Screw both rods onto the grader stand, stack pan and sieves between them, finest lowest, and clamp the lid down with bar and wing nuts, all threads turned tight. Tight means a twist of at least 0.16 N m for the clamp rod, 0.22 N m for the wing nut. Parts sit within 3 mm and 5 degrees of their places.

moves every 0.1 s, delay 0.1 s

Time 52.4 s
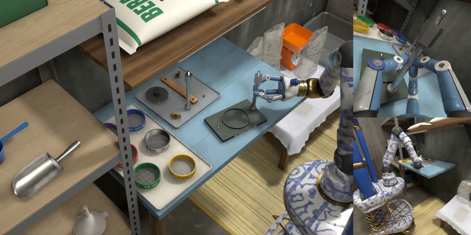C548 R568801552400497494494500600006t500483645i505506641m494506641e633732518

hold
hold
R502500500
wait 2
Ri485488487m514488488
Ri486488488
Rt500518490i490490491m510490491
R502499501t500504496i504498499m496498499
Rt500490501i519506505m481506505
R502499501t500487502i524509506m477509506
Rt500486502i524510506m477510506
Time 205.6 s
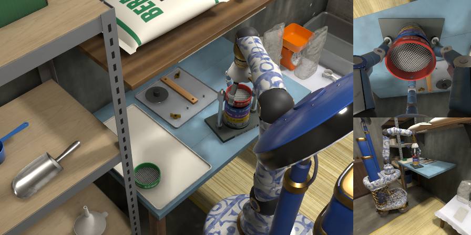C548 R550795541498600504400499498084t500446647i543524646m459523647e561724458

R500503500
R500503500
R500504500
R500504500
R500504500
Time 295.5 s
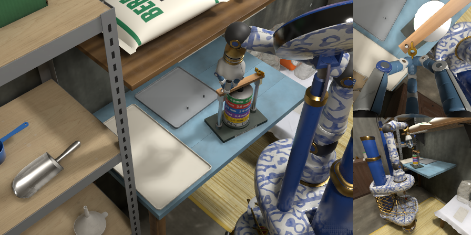C548 R538771523497599517577513438000t500492646i508504646m496503645e620723494

hold
hold
hold
R502501502
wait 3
R500502502
R499503503t501515492m511495494
R497504504t501515491
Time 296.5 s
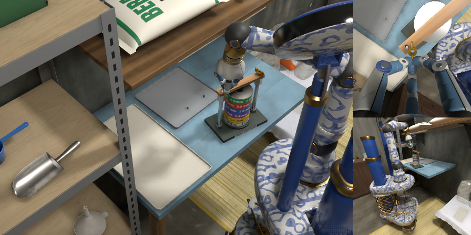C548 R537771523497598517577513438000t500492646i508504646m496503645e620723494

R497504505
R497504504499500500500
R497504504
R497504504
R499504503500500499500t501515491i483485485m510495494
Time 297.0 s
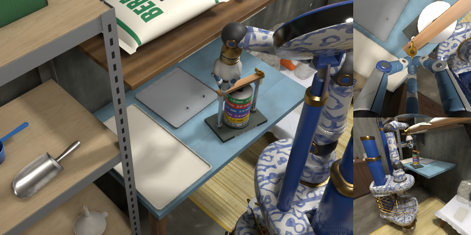C548 R535772524497599516577513438000t500492646i508504646m496503645e618723496

R501505502t501515491
R502505502t501515491
R502505502t501515491
R501505502t501515491
R501505502t501515491
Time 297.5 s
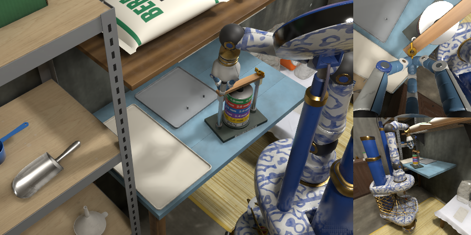C548 R535774525498599516578512438000t500492646i508504645m496503645e617723497

R502501502t501517490i480484483m513493492
Rt501518489i479483482m514492491
Rt501518489
Rt501518489
Rt501518489
Rt502518489m513493491
Rt502517490i481484484m511494493
Rt501515491i482485486m509495495
R502502502500501500500t502516491
R500502503499512502500t502516490i482485485
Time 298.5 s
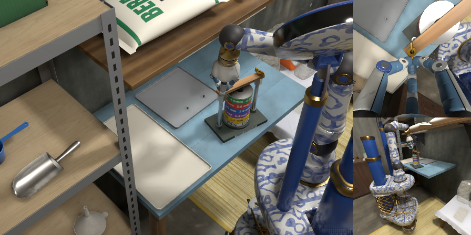C548 R535774525498599517577512438000t500492646i508504646m495503646e617723497

R498502503499526505500t502517489i480483483m512493492
R496502505499539507500t502519488i478482480m515491490
R495502506499547508500t502521486i475481477m517489487
R495501508498552509500t502521486m516489488
R497501509498553509500t502520487i476482479
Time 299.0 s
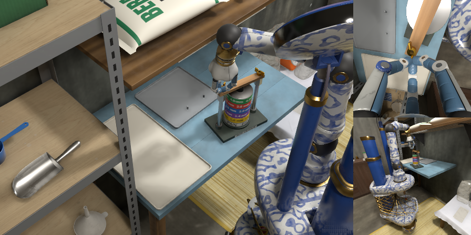C548 R532774526498599516517517403000t500493646i508504645m496503645e615723499

R499499508499537506500t502520487
R501497505t502520487
R503497503500503501500t502520487
Rt502521486
Rt502521486m515489488
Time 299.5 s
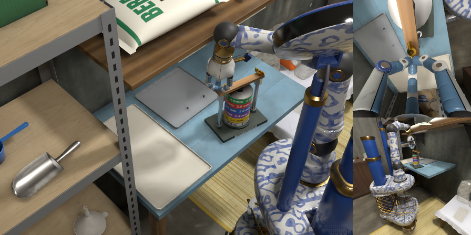C548 R531774527498599516484516403000t500493646i508504646m496503645e614723500

Rt502521486
R502501501500500500500t502521486
Rt502521486m515488488
Rt502520487m514488489
R503500502t502520487
R502501501t502520487
Rt502521487i475483478
Rt502521487
Rt500520486i476483478m513489489
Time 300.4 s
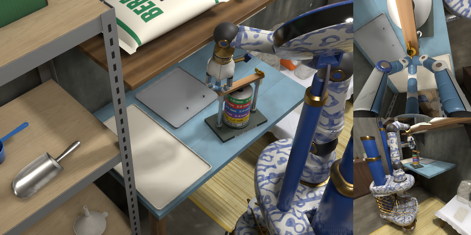C548 R531774527498599516484516403000t500492645i508503645m496503645e614723500

Ri475483478
Rt500520486i476483478m513490489
Rt500520486
Rt500519486i477484479m512491490
hold
R502500502t500512492i485489488m507495494
R503498503t500501499i498497498m501501499
R503497503t500497500i503500500m498503500
R503497503t500496500i503500500m498503500
Rt500496500i503500500m497502500
Ri502501500
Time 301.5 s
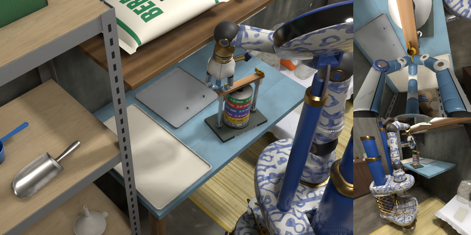C548 R531773527498599516484516403005t500488645i511504645m494506645e614723500

Rt500494501i506504501m492504501
Rt500489501i510507501m487507502
Rt500484501i514510501m483509502
Rt500487501m486507501
Rt500492500m491504500
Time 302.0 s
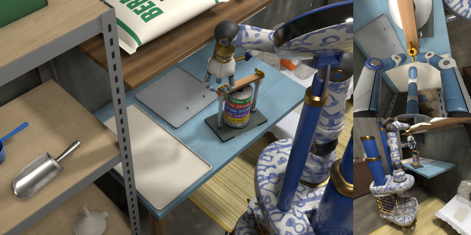C548 R531773527498599516484516403035t500474646i523512646m480513647e614723500

hold
Rm498500500
Ri500501500
hold
Rt500501500
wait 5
R503502502
R504502503499500501500
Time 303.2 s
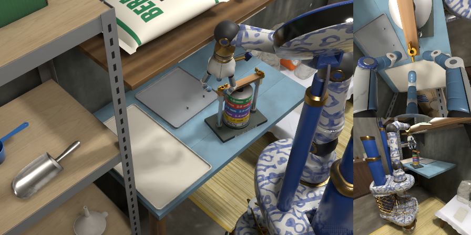C548 R531773527498599516484516403046t500469646i527515647m473516647e614723500

R506501504497500501500
R507501505496499502500
R508502506496499502500
R508502505496500502500
R507502505
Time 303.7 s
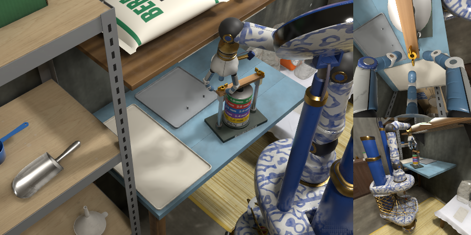C548 R534773529495599511484510402046t500469646i527516647m473516647e616723498

R507501503499496500500
R505502500500482498500
R503503498500474497500
R502503497500482497500
R502502497
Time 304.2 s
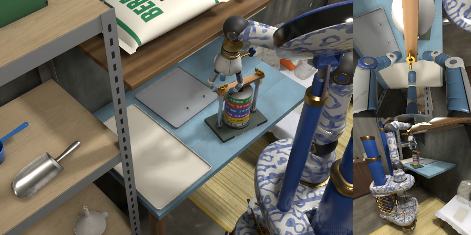C548 R536774528494600508508509401046t500469646i527516647m473515647e617723497

R501502498499499499500
R501502500499500500500
hold
R502501502
hold
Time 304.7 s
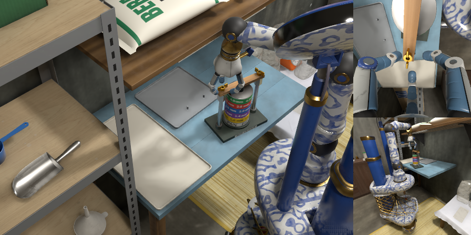C548 R536774527495600507511508401046t500469646i527516647m473515647e617723497

hold
R506502501
R511504500
R515504494
R516503486
R509502480
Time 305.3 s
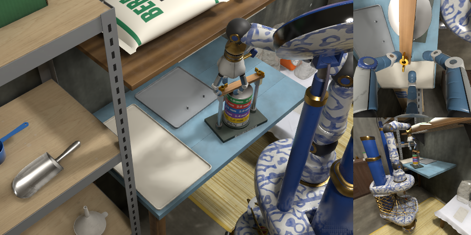C548 R539775526495600508510508401046t500469646i527516647m473515647e620723494

R498501478t500502500
R485501484
R478501492t500504499
R477502505t500504499
R481502517
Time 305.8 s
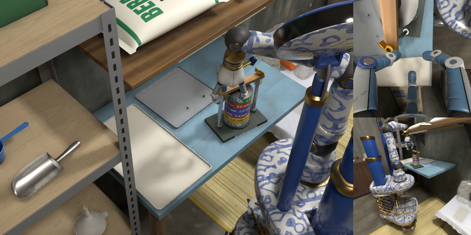C548 R536775517496600508510508401046t500469647i527516647m473515647e620723494

R492502525
R504502527
R516502521t500497501
R524502513t500495501
R525501501
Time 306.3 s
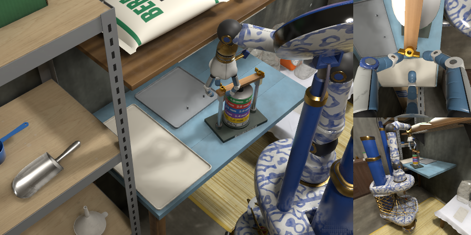C548 R534775527495600507511508401043t500472646i527516647m473515647e618723496

R523501490t500496501
R513501481
R502501476
R490502480t500503500
R481502488
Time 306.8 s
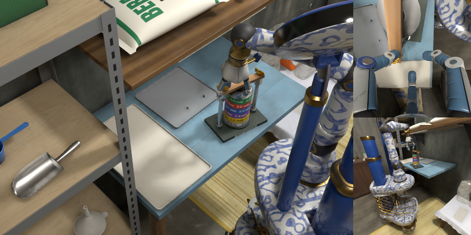C548 R540775519495600508510508401049t500464648i527516647m473515647e622723491

R477502500t500506499
R478501512
R487501522t500501499
R498502527
R511502524
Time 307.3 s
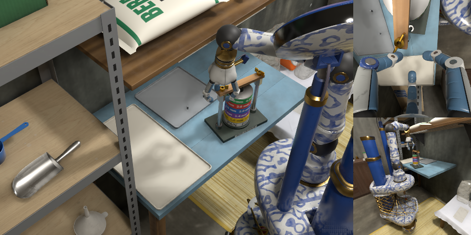C548 R531775522496600507510508401043t500473646i527516647m473515647e615723499

R521502518t500496501
R526502506t500495501
R525502494t500495501
R517501483t500497501
R507501477
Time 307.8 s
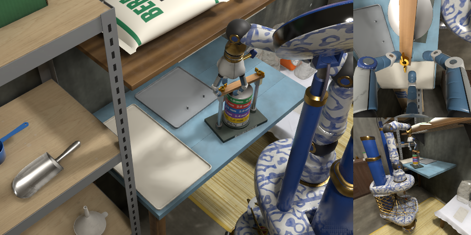C548 R540776525495600507511508401047t500466647i527516647m473515647e622723491

R495502478t500502500
R485501484t500504499
R478501495t500506499
R476502507t500506499
R483502518t500503499
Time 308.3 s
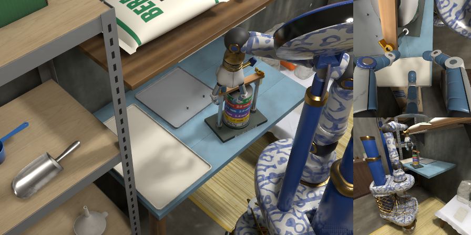C548 R534776517496600508510508401045t500470647i527516647m473515647e617723496

R493502526
R506502526
R517502522t500496501
R524501510t500495502
R526501499t500495502
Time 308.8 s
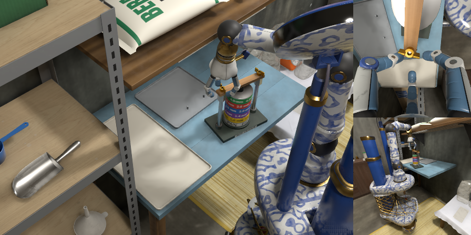C548 R535776527495600507511508401044t500472645i527516647m473515647e618723496

R521501487t500496501
R512502479
R499502478t500501500
R488501480t500503500
R480501490t500505499
